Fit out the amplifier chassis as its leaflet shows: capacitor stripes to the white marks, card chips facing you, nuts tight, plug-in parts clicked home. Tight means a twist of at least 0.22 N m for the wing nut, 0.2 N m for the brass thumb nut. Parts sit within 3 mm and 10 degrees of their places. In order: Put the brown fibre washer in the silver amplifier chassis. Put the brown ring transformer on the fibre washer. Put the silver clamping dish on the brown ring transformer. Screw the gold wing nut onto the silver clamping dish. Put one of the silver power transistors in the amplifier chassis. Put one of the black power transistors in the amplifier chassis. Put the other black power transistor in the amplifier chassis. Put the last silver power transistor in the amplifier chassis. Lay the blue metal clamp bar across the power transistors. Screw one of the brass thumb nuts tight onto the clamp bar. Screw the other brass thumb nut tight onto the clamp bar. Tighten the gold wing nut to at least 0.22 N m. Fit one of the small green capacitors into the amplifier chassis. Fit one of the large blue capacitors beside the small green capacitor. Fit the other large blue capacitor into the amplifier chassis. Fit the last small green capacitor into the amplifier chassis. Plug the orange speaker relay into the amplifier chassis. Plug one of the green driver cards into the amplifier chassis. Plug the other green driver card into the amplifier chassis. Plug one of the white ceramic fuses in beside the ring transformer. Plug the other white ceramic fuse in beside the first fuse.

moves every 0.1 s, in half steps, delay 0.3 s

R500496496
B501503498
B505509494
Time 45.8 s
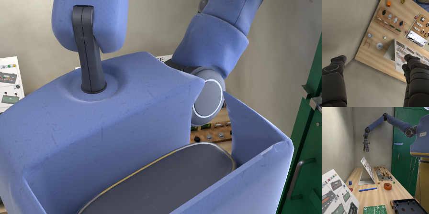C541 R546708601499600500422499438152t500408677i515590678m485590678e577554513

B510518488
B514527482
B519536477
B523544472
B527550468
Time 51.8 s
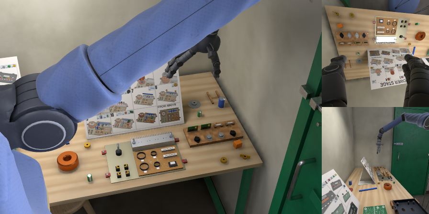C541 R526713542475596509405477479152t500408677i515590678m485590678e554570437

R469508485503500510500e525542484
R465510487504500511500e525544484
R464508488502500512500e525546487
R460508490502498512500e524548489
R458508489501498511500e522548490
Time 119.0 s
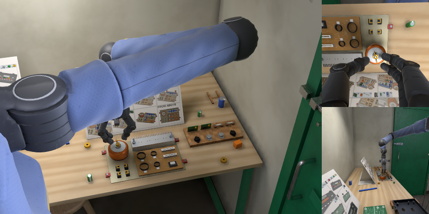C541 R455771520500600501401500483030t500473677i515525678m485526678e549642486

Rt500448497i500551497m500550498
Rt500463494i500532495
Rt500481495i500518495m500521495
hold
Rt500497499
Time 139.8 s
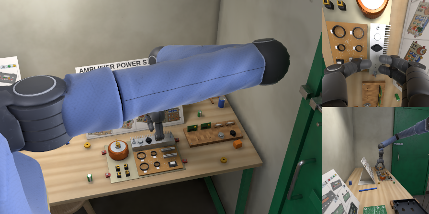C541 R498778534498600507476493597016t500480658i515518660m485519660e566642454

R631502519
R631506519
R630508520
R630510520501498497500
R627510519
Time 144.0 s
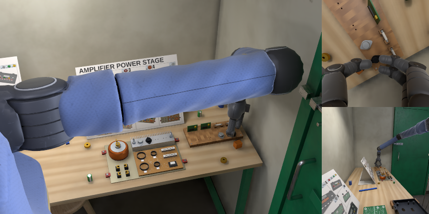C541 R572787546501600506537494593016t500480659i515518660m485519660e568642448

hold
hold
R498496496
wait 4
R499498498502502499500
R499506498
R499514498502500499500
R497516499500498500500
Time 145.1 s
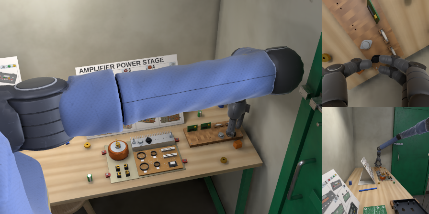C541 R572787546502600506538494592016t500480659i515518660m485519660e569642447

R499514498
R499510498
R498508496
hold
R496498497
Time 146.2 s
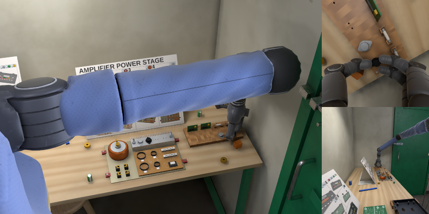C541 R571793546502600506537494593014t500481658i515517660m485518660e568643450

Rt500500499i500499499m500499499
Rt500502498i500498498m500498498
R498496496t500505496i500497497m500497497
R498488496i500497498
R498480496t500504498i500497499m500497499
R496474497t500504499
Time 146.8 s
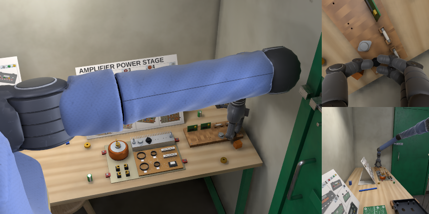C541 R572793546502600506538494592008t500484658i515513659m485514660e568643450

R491470496
R468472492t500505498i500495498m500495498
R439474485
R411472483
R394470478
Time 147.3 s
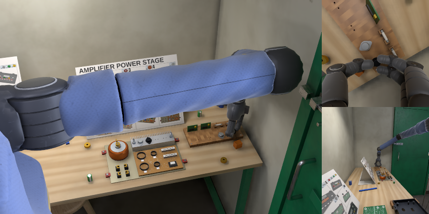C541 R570787546502600506538493592007t500485658i515514660m485514660e569641447

R384472475
R379474475
R378476473
R376478474
R376482474500498500500
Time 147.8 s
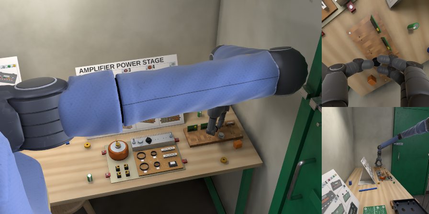C541 R545781541502600507538493592007t500485658i515513660m485514660e570640444

R376484477
R376492477
R383502482
R400518489e477520558
R425530496e474518557
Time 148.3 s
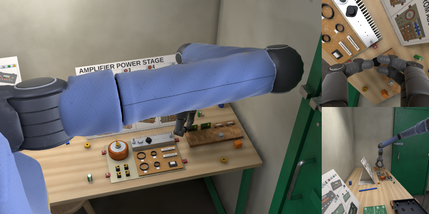C541 R513777535503600507537492592007t500485658i515513660m485514660e567642451

R451530502e480514543
R472526499e488512525
R487514498
hold
hold
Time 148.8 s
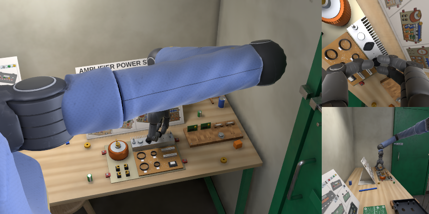C541 R493783534503600506537493592007t500485658i515513660m485514660e562647463

hold
R499502498
R499508498499500503500
R499510498
R499508498
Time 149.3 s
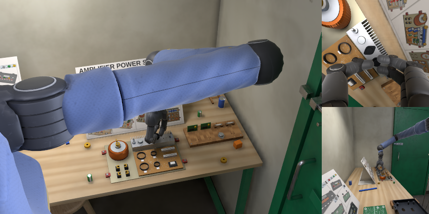C541 R492785534502600506537493592007t500485658i515513660m485514660e561647464

hold
hold
hold
R497502499
R497506499
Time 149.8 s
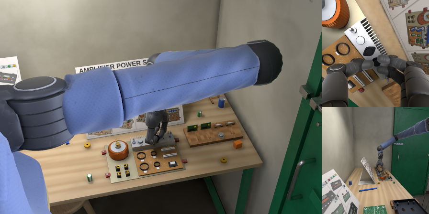C541 R492787534501600506538494592007t500485658i515513660m485514660e561647465

hold
hold
hold
R499498498500502500500i500496498
R499498498499504498500t500501499i500500499m500499498
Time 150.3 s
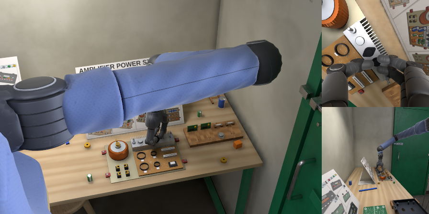C541 R492788534501600506538494592007t500485658i515513660m485514660e561648465

Rt500497500i500504499m500503499
R498494496t500496501i500505500m500504500
R498482496500498500500t500495501i500505500m500504500
R502466499501496502500t500497501
R519452501500492500500t500499500i500501500m500501500
R542446502500488500500
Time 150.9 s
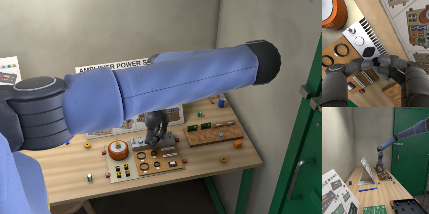C541 R492788534502600505539494592013t500482658i515517660m485517660e561648465

R576458506500480500500
R604476511500472500500
R621492513500468500500
R625500516500466500500
R625506516502466499500
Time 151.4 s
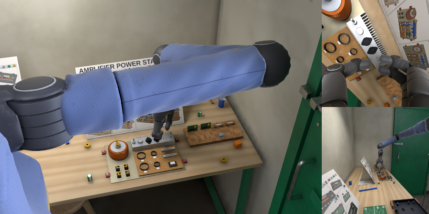C541 R504778535501600506527494596016t500480658i515519660m485518660e566643454

R622508515502466499500
R621510513502466499500
R617512513502468499500
R603512512502472499500
R584514508502478499500
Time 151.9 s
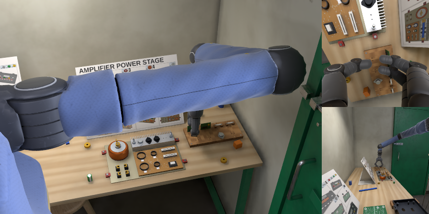C541 R536780540498600506497494600016t500480658i515519660m485518660e570640444

R555518504502484499500
R530520502
R509512500501496497500
hold
hold
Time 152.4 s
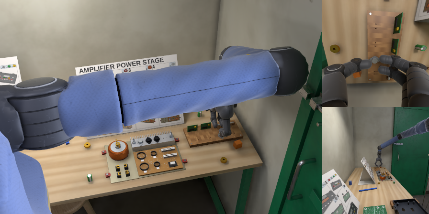C541 R558785543496600506476493597016t500480658i515519660m485518660e569640445

hold
R499508498500502500500
R499520498
R498524496
R498518496
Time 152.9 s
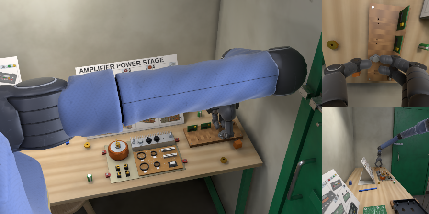C541 R559786543497600506475493597016t500480658i515519660m485518660e569640445

R498512496
R498508496
hold
R499498498
hold
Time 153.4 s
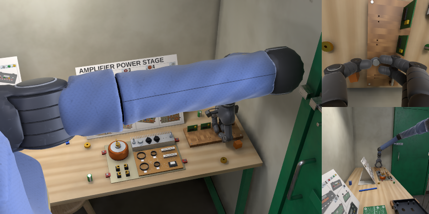C541 R559792543497600506476494597016t500480658i515519660m485518660e568642448

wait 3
R499496498
hold
R500496500
hold
hold
R498496496
Rt500505500i500496500m500495500
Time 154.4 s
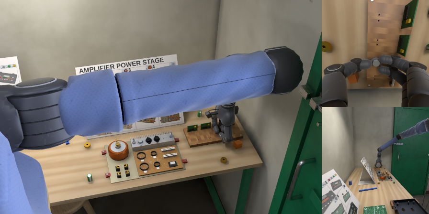C541 R559792543497600506476494597016t500480658i515519660m485518660e568642448

R498496496500502500500
Rt500505500i500496500m500495500
Rt500499500i500496500m500495500
Ri500499500m500501500
Rt500501499m500499499
Rt500505497i500498498m500498498
Ri500498499
R499496498m500496499
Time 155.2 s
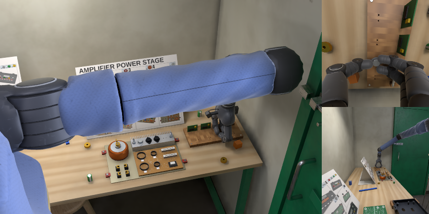C541 R559792543497600506477494597009t500483659i515514660m485514660e568642448

R499488498t500503499
R499480498m500496498
R498472496i500497498
R493468495
R472466490
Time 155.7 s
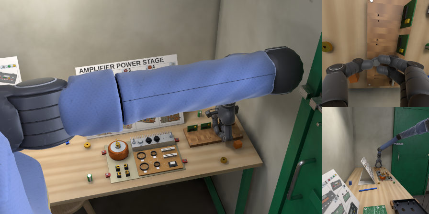C541 R559791543497600506477494597007t500484658i515514660m485514660e569641447

R447464486
R420462483
R402462483
R388466486500500500500
R383472487t500504498i500496498m500495497
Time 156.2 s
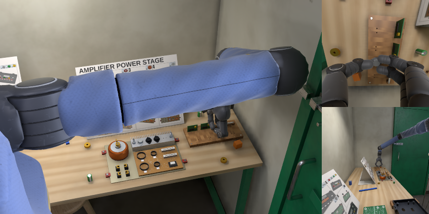C541 R547782541498600506477493597007t500484658i515514660m485514660e570639443

R379476487t500505498
R380482486
R381492488
R388502486t500503499i500497498m500496497
R409518488
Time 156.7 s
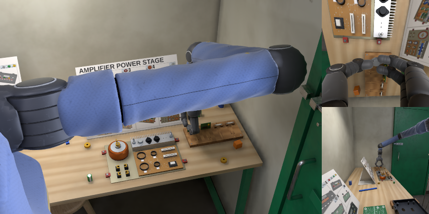C541 R520776538498600507477493597007t500484658i515514660m485514660e569640447

R437532493500498500500
R473536497m500496498
R499528498
R506514499
hold
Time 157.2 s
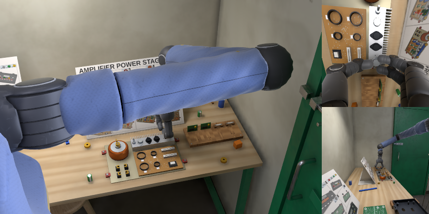C541 R500782536498600506476494597007t500484658i515514660m485514660e565646457

R498496496
R498496496
hold
hold
hold
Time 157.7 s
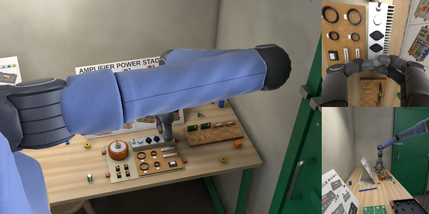C541 R501784536498600506476493597007t500484658i515514660m485514660e565646457

R501498497
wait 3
R495502496
R495506496500502500500
R495506496
R498504496
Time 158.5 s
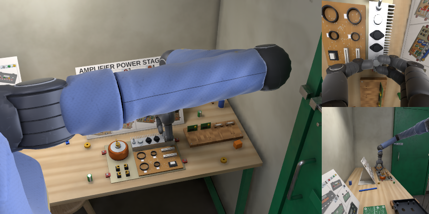C541 R501785536498600506476493597007t500484658i515514660m485514660e565646457

R499506498
R499506498
hold
hold
R497504499500494500500i500496498m500495497
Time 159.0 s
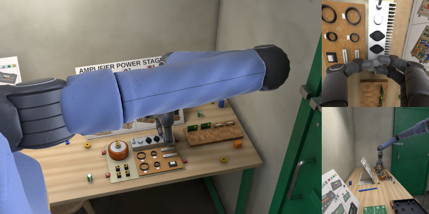C541 R501787536498600506477494597007t500484658i515514660m485514660e564647458

R497508499500490500500t500504499
Ri500495497
hold
Rm500495497
hold
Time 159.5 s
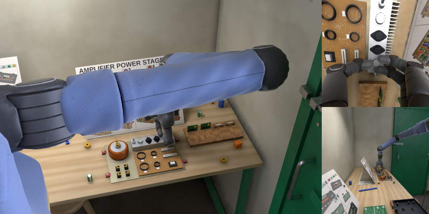C541 R501788536498600506473494596007t500484658i515514660m485513660e564648459

Rt500503499i500496498m500496498
Rt500501499i500499499m500499499
R497498499500502500500t500499500i500501500m500501500
Rt500498500i500502500m500503500
R496496497t500496500i500504500m500504500
R492484498502494499500t500496500i500504500m500504500
R486472499502488499500
R464468497500478500500m500502500e496492514
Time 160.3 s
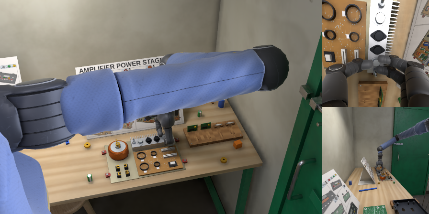C541 R500789536497600506474494596011t500482658i515516660m485516660e564648459

R435472494498468501500i500501500m500502500e488502527
R402472497498456501500t500500501e476514547
R382474497499452498500e469522560
R379478500499452498500e458524573
R376478502499450498500
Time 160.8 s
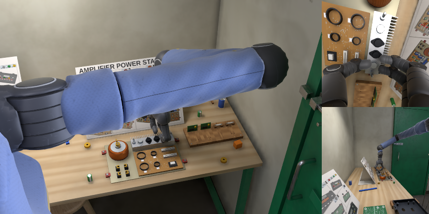C541 R491783535496600506456493590017t500479658i515519660m485519660e562648464

R372478504497450499500
R371480507497450499500
R372482509500452500500
R373482510500452500500e425522587
R373482510499452498500e418514591
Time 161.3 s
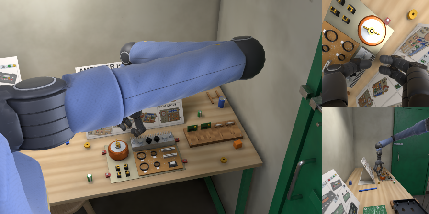C541 R459778536495600503422495562017t500479659i515519660m485519660e548655485

R373486513499454498500
R373490513499456498500
R373494515500456500500
R374502516500458500500e395520574
R375510518500460500500e389510572
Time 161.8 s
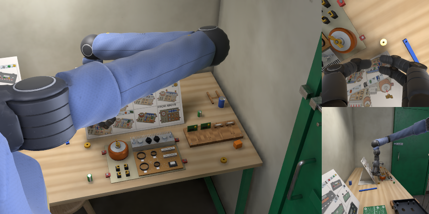C541 R426774540495600500403495523017t500479659i515519660m485519660e525660508

R381526524502464499500e381484574
R400542530502466499500e390470565
R444550535502464499500e425488539
R490550535501466502500t500499500e472508511
R519540526501472502500
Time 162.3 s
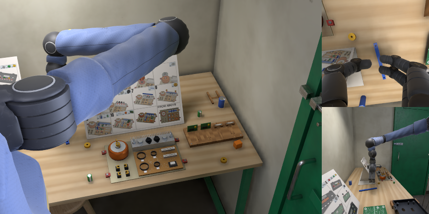C541 R394779545497600499401496487017t500479659i515519660m485519660e495659528

R523522517501478502500
R515508506503488501500
hold
hold
R496506500
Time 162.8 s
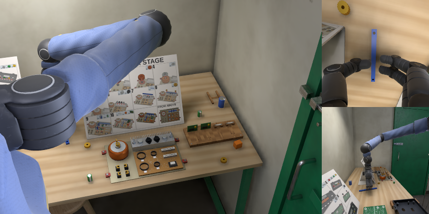C541 R393789553497600498408496462018t500479658i515519660m485519660e492660529

R496516502
R498522501501502497500
R500520500
R499514498
R499510498
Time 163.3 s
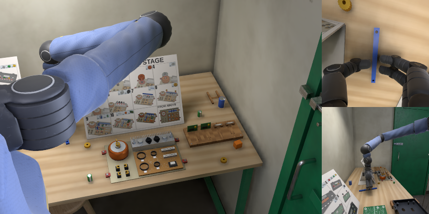C541 R393792553497600499408497462018t500479658i515519660m485519660e491662530

hold
hold
hold
Rt500505500i500496500m500495500
R498498496500502500500
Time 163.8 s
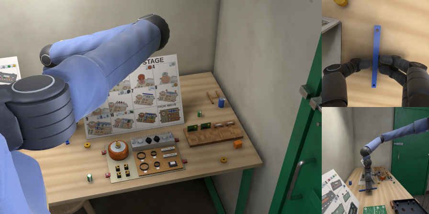C541 R393795554498600499407498463018t500479658i515519660m485519660e490663530

Rt500505500i500496500
Rt500504500i500495500m500495500
R499496498t500503500m500495500
Rt500498500i500495500m500500501
Rt500502498i500498499m500498499
Rt500508494i500494496m500494496
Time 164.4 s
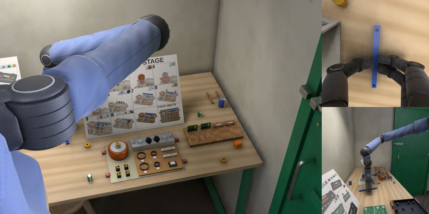C541 R393795553498600499407498463007t500484659i515514660m485514660e490664530

R501494497t500514491i500491494m500490494
R499480498t500515490i500489493m500489493
R498462496t500516490i500488493m500488493
R496440493e510470501
R498420488500498500500e516458500
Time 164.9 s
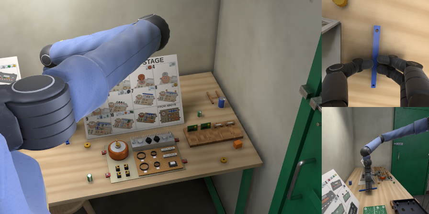C541 R393795554498600499407498463007t500484659i515513660m485513660e490663530

R502398478500494500500t500516490e526444497
R511388466500486500500
R538396452499472498500
R564416442499460498500
R590446439497450499500
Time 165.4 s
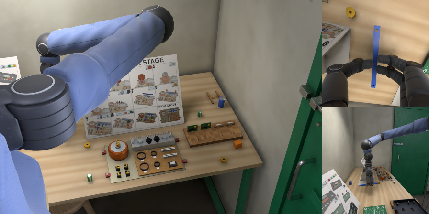C541 R393776550497600499408497461006t500484659i515513660m485513660e496651529

R606474444497446499500e599480439
R616496450497444499500e603484430
R618506458499444498500
R621514463499444498500
R622520469499446498500
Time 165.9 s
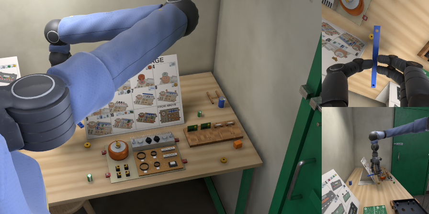C541 R414761537498600499431498428006t500484659i515513660m485513660e519643515

R623524476499448498500
R622524481499450498500e581500410
R620526486499450498500e573496412
R620528491499452498500e565498414
R621530500500454500500
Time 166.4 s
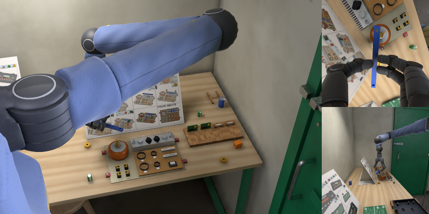C541 R446766529499600498473498404006t500484659i515513660m485513660e543643492

R617528506500458500500
R603524512500466500500
R580520517502474499500
R551518518502484499500
R528516514501492497500
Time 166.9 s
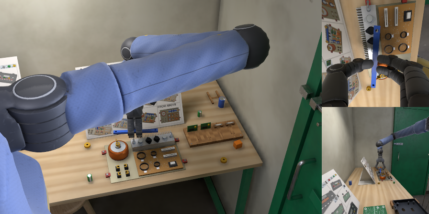C541 R478774529500600497514497401006t500484659i515513660m485513660e557643472

R510510506
hold
hold
hold
R499496498t500516489m500488494
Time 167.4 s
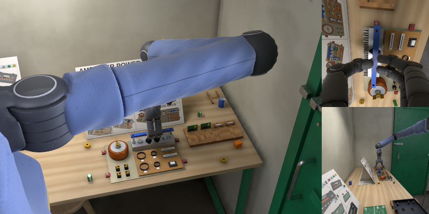C541 R488779533501600497524497403006t500484659i515513660m485513660e559644470

hold
R497496499
hold
hold
hold
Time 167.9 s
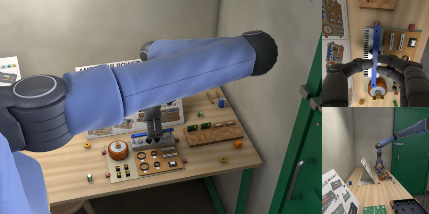C541 R488779533501600497524497403006t500484659i515513660m485513660e559644470

R498502496499498503500
R500506496
R501510497
R499512498
R497512499
R499512498
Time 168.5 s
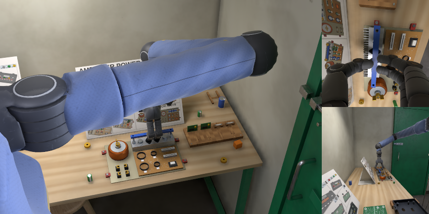C541 R488780533500600496525497403006t500484659i515513660m485513660e558644470

R498512496
R498512496
R499510498
R499506498
hold
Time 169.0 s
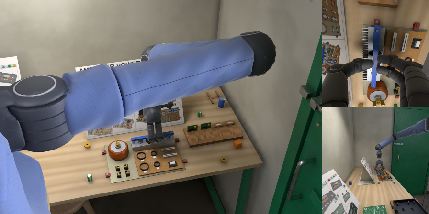C541 R488784533500600496525497403006t500484659i515513660m485513660e558645472

hold
R499502498498502501500t500509495i500493497m500494498
Rt500500501i500499500m500499500
R499502498500502500500t500498500i500501500m500501500
R499498498t500497500i500503500m500503500
